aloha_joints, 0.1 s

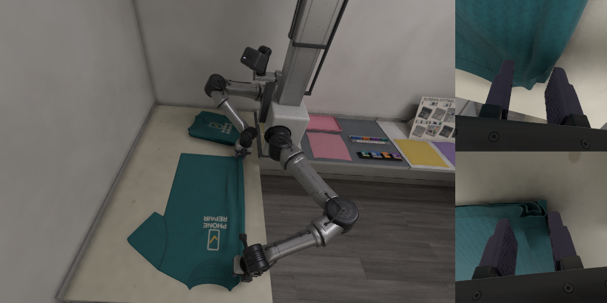R joints 108 -15 -109 130 -98 68 55, 203 91 41, 17 0 -99, -99 0 -17, 35. L joints 80 120 -96 101 96 -65 -111, 198 708 42, 18 0 -98, -98 0 -18, 35. Torso joints 216. Base. Camera 297 921 935, -1 -69 -72, -100 -5 7
[1.394, 2.094, -1.679, 1.765, 1.673, -1.132, -1.929, 0.37, 1.885, -0.269, -1.910, 2.263, -1.710, 1.189, 0.966, 0.37, 0.216, 0.000, 0.000, 0.000]

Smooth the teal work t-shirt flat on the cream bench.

[1.380, 2.097, -1.611, 1.771, 1.676, -1.201, -1.917, 0.38, 1.907, -0.237, -1.852, 2.268, -1.645, 1.209, 0.925, 0.37, 0.217, 0.000, 0.000, 0.000]
